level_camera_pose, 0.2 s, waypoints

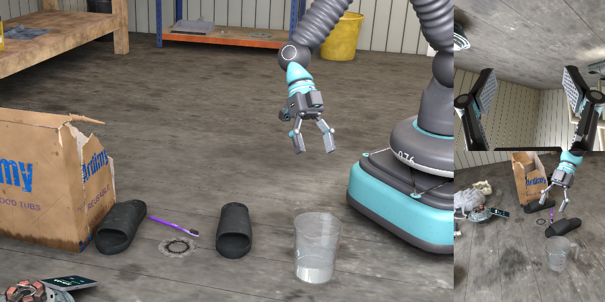R 214 506 1215, 20 77 -61, 88 14 46, 75. Camera 856, 1 39 92, 100 -2 0
R553627554520577439588514546075

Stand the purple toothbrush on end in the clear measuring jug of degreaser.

R542631561518582445585516551071
